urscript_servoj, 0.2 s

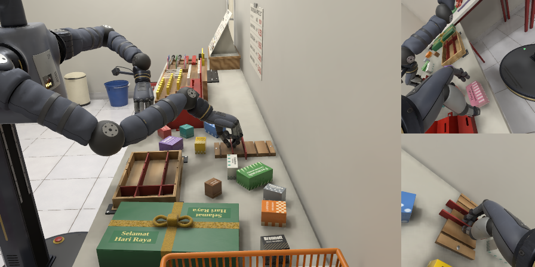R joints 55 4 -60 69 8 -68 57, 687 22 31, 21 0 -98, 98 1 21, 1, tips 15 37 125, 24 53 126, 7 54 126, -9 41 66, -22 39 59. L joints 84 77 -104 129 101 -45 -42, 352 206 66, 0 0 -100, -12 99 0, 79, tips 15 0 125, 23 -94 126, 7 -94 125, -10 -40 66, -22 -39 59. Torso joints 612. Base. Camera 629 -1097 535, -4 92 -38, 100 2 -4
servoj([0.9554, 0.0685, -1.0518, 1.2040, 0.1384, -1.1910, 0.9894]) # right
rq_move(251) # right
set_thumb([0.015, 0.037, 0.125]) # right
set_index([0.024, 0.053, 0.126]) # right
set_middle([0.007, 0.054, 0.126]) # right
set_ring([-0.009, 0.041, 0.066]) # right
set_little([-0.022, 0.039, 0.059]) # right
servoj([1.4730, 1.3473, -1.8068, 2.2550, 1.7706, -0.7933, -0.7361]) # left
rq_move(45) # left
set_thumb([0.015, 0.000, 0.125]) # left
set_index([0.023, -0.094, 0.126]) # left
set_middle([0.007, -0.094, 0.125]) # left
set_ring([-0.010, -0.040, 0.066]) # left
set_little([-0.022, -0.039, 0.059]) # left
set_torso([0.612])
set_base([0.000, 0.000, 0.0000])

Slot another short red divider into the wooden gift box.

servoj([0.9822, 0.0966, -1.0607, 1.2572, 0.1823, -1.2218, 0.9763]) # right
rq_move(255) # right
set_thumb([0.015, 0.040, 0.124]) # right
set_index([0.023, 0.053, 0.126]) # right
set_ring([-0.009, 0.041, 0.065]) # right
set_little([-0.021, 0.039, 0.058]) # right
servoj([1.4748, 1.3485, -1.8059, 2.2578, 1.7698, -0.7947, -0.7333]) # left
set_base([0.000, 0.000, 0.0001])
